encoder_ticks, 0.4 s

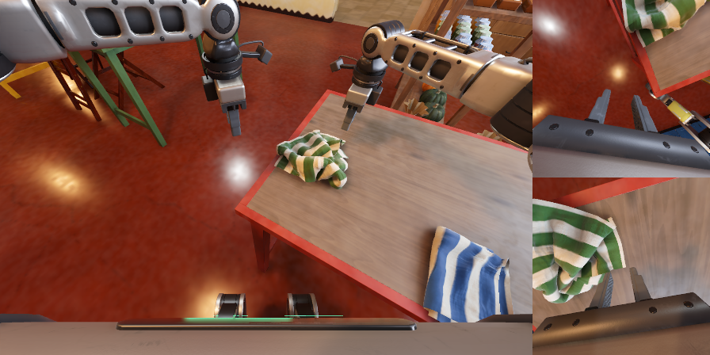R joints 81 30 -84 57 83 -87 -32, 582 -240 880, 0 0 -100, 85 -52 0, 30. L joints 99 23 -100 85 99 -84 -10, 486 77 950, 0 0 -100, -95 -31 0, 38. Torso joints 391. Base. Head 0 54. Camera 113 0 1254, 58 0 -81, 0 -100 0
2975,2385,1087,2691,2994,1059,1685,30,3172,2306,913,3014,3169,1087,1929,38,391,0,0,2048,2048,2666

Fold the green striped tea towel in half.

2961,2374,1064,2665,3001,1093,1673,31,3159,2235,910,2980,3166,1098,2125,35,391,0,0,2048,2048,2665
